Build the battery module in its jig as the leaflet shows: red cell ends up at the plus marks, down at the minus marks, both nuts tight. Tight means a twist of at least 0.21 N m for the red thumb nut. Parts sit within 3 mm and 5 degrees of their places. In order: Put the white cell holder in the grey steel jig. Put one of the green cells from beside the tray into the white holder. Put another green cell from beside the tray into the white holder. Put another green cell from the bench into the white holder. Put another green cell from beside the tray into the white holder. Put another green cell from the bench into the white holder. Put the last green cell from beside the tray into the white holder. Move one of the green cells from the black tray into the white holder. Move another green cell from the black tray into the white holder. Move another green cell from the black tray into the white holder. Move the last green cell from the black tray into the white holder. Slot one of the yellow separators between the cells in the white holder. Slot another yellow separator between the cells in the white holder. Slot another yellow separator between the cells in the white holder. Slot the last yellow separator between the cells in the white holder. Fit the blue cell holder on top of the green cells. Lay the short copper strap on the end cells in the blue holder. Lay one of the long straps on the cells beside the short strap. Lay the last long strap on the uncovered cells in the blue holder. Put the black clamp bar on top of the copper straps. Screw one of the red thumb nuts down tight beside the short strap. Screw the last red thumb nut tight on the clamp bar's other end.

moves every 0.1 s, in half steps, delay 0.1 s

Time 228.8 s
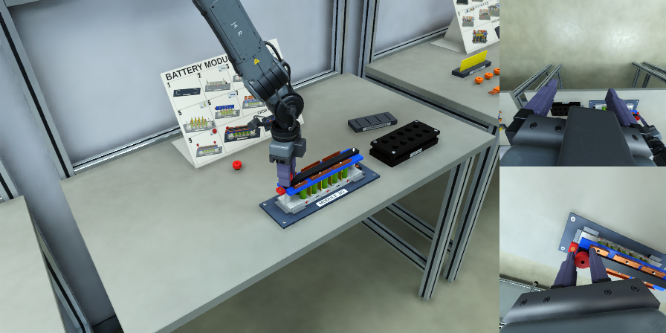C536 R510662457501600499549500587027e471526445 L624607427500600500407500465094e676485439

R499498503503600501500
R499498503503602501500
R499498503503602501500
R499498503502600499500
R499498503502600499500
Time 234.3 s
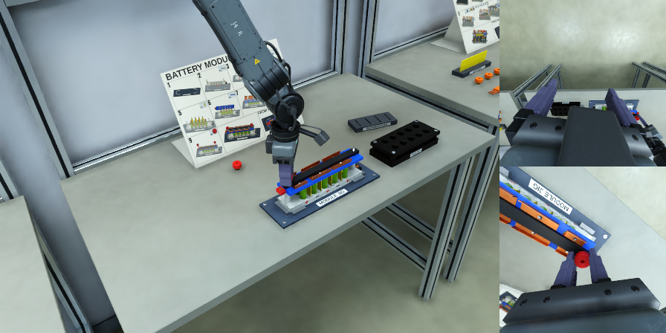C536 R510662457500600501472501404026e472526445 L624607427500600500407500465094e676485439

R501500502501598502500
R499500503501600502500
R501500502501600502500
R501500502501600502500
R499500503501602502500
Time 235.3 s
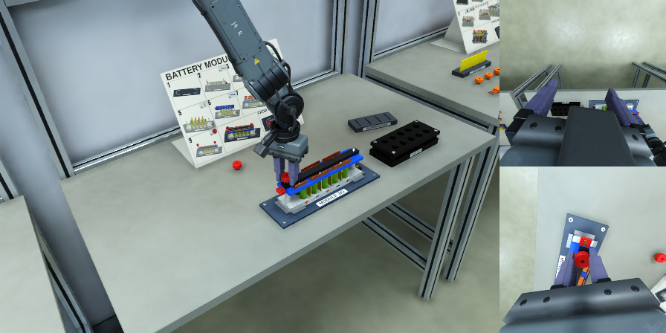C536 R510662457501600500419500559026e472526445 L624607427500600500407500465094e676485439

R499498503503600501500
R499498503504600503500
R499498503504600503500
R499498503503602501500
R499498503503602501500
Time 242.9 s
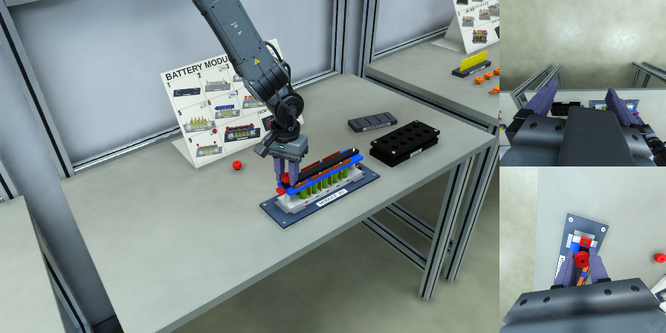C536 R510662457501600500419501558026e472526445 L624607427500600500407500465094e676485439

R499498503503602501500
R499498503504600503500
R499498503504600503500
R499498503503600501500
R499498503503600501500
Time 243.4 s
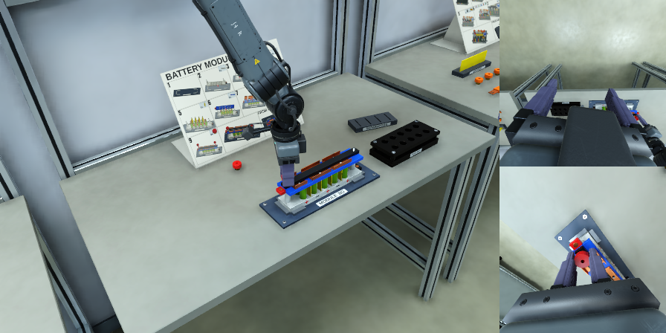C536 R510662457501600500502500600026e472526445 L624607427500600500407500465094e676485439

R499498503503600501500
R499498503503602501500
R499498503504602500500
R499498503504600500500
R499498503503600501500
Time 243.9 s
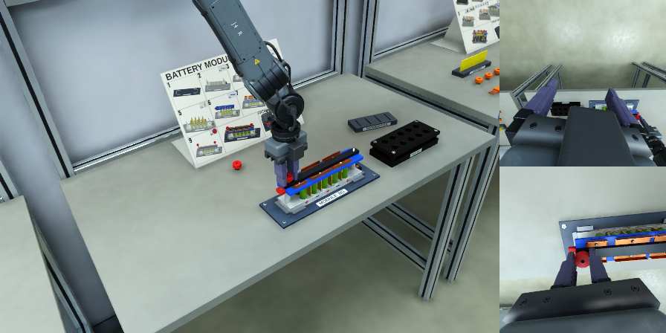C536 R510662457500600500584500554026e471526445 L624607427500600500406500465094e676485439

R499498503502602499500
R499498503502602499500
R499498503503602501500
R499498503501596502500
R501498502500562500500
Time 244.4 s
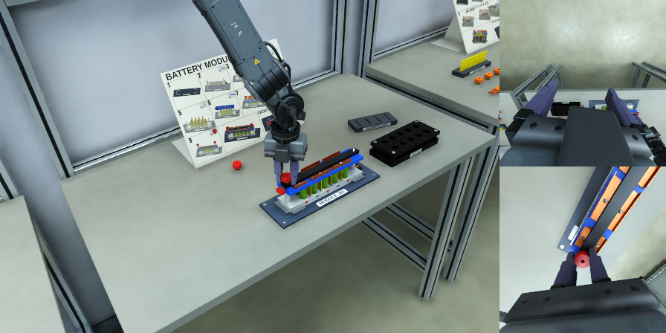C536 R510662457501600501593500463026e472526445 L624607427500600500407500465094e676485439

hold
hold
R497498499
R497498499500504500514
R497498499500500500500
R497498499500494500500
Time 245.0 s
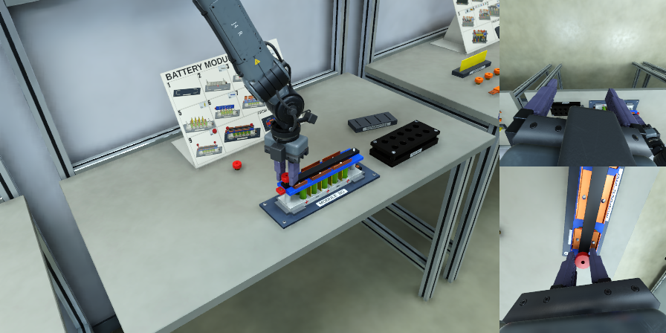C536 R511662458501600501580500440027e472526445 L624607427500600500406500465094e676485439

R497498499500486500500
R500498500500476500500
R503500501500450500500
R502500499499422498500
R500500500499408498500
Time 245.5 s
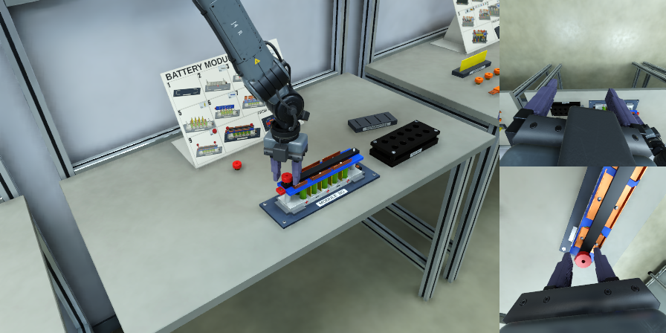C536 R510662458500600501595500468041e472526445 L624607427500600500407500465094e676485439

R498500501500406500500
R500500500500406500500
R502500499499406498500
R500500500499406498500
R498500501500412500500
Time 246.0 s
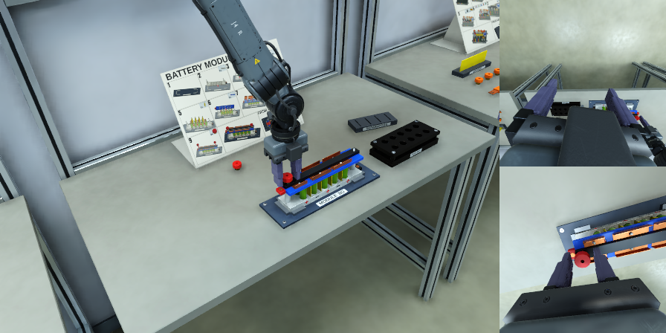C536 R510662457501600501583499555041e472526445 L624607427500600500406500465094e676485439

R500500500500446500500
hold
R500500500500498500500
R500500500
R500498500
R499482503
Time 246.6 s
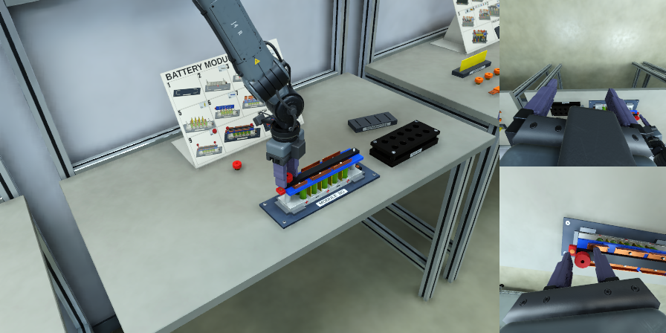C536 R510662458500600501560499580041e472526445 L624607427500600500406500465094e676485439

R496466506500498500500
R486466516500494500500
R477478529500490500500
R463496552500484500500
R451514569500480500500
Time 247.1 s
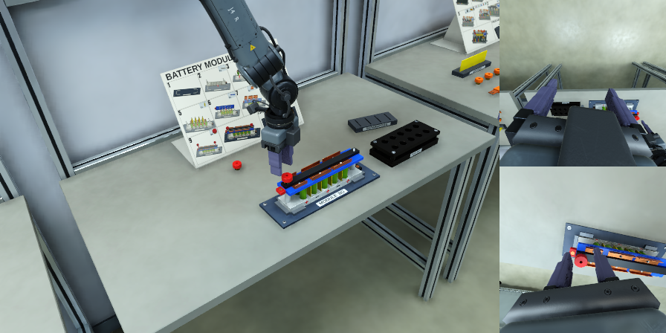C536 R506655463500600501556499583041e472519442 L624607427500600500406500465094e676485439

R443522579500476500500
R440526581497474499500
R439528584497474499500
R440528586500474500500
R440526583500474500500
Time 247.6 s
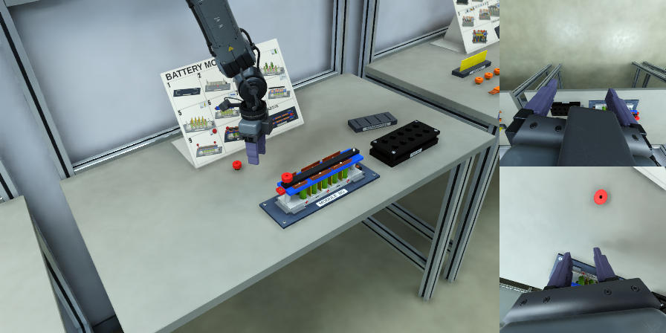C536 R490662485501600501534499594041e470526449 L624607427500600500406500465094e676485439

R441526580498474501500
R450528569498478501500
R460530555500482500500
R476534532500490500500
R487534515501496502500
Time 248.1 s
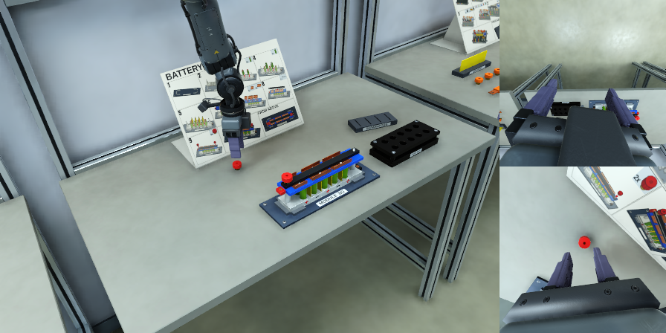C536 R476670504501600500514500599041e469537462 L624607427500600500406500465094e676485439

R496526504
R500516500
R499510498
R500508500
hold
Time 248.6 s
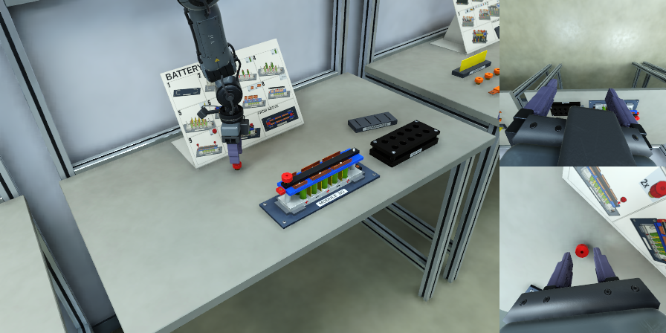C536 R475676505500600500513500599041e470541466 L624607427500600500407500465094e676485439

hold
hold
R500512500
R502526499
R502532499
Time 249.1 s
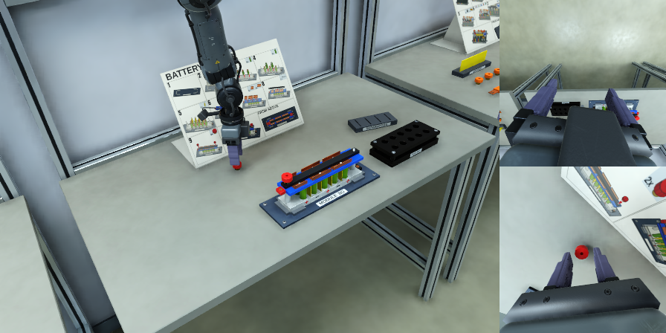C536 R476678505500600500513500599041e470543467 L624607427500600500406500465094e676485439

R500530500
R500522500
R500514500
hold
hold
